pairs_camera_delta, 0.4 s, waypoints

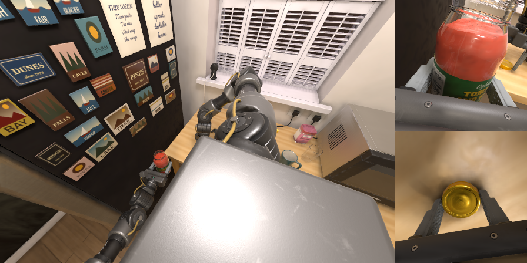R 36 115 869, 0 68 73, 67 54 -50, 59. L -189 173 728, 26 -62 74, 97 19 -18, 74. Camera 730, 0 -68 -73

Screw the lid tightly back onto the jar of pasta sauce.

R: position x=-2 y=-15 z=-18 rotation rx=-0.4 ry=-0.6 rz=+0.3 grip=-9 | L: position x=+0 y=-1 z=-1 rotation rx=+0.3 ry=-0.1 rz=-0.1 grip=-10
